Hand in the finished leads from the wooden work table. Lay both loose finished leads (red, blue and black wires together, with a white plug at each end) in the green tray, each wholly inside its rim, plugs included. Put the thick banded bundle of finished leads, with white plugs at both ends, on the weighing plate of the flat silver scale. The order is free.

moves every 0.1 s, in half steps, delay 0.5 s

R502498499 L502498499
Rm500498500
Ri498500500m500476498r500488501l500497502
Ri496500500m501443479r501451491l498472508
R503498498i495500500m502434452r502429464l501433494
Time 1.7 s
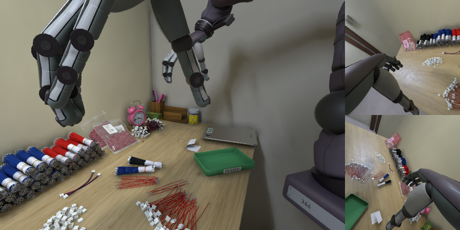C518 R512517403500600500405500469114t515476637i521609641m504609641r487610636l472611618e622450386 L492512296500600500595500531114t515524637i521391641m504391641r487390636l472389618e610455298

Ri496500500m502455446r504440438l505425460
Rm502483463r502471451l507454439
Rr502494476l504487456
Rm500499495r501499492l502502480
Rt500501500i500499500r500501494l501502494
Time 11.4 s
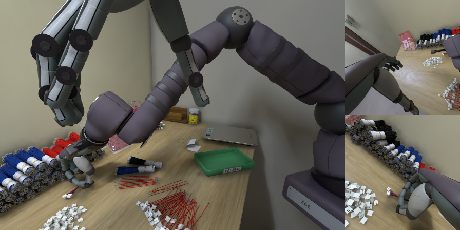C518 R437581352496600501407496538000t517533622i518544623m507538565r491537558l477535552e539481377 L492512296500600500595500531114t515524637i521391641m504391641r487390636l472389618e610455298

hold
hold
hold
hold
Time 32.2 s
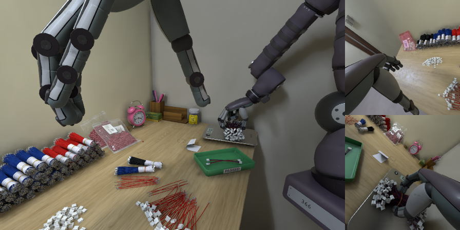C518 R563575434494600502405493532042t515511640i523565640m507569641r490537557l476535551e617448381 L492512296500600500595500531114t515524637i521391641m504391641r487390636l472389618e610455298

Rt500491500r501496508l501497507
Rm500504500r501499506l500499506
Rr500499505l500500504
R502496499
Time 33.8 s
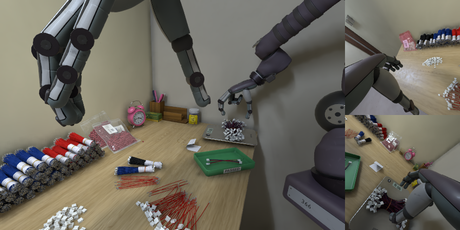C518 R565553433493600503406492532081t515494640i523589640m506590641r491532570l478532562e622447358 L493512296500600500595500531114t515524637i521391641m504391640r487390636l472389618e610455298

hold
hold
hold
hold
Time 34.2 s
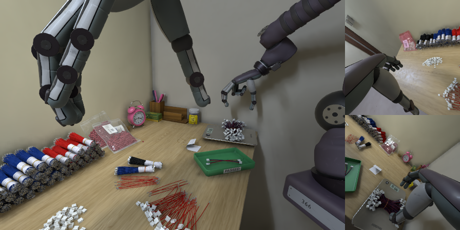C518 R567547432493600503406493532081t515494640i523589640m506590641r491532570l478532562e623447353 L492512296500600500595500531114t515524637i521391641m504391640r487390636l472389618e610455298

hold
hold
hold
hold
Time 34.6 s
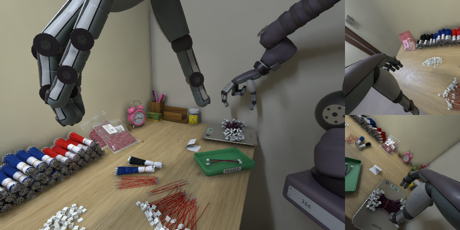C518 R567547432493600503406493532081t515494640i523589640m506590641r491532570l478532562e623447353 L492512296500600500595500531114t515524637i521391641m504391640r487390636l472389618e610455298

hold
hold
hold
hold
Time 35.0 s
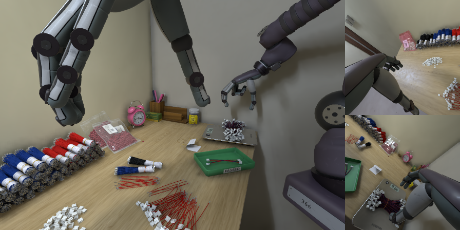C518 R567547432493600503406493532081t515494640i523589640m506590641r491532570l478532562e623447353 L492512296500600500595500531114t515524637i521391641m504391640r487390636l472389618e610455298

hold
hold
hold
hold
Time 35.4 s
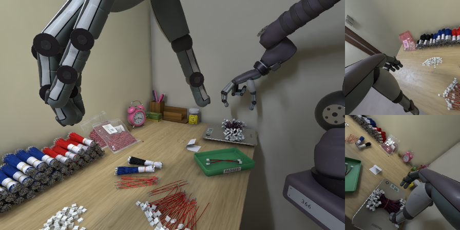C518 R567547432493600503406493532081t515494640i523589640m506590641r491532570l478532562e623447353 L492512296500600500595500531114t515524637i521391641m504391640r487390636l472389618e610455298

done
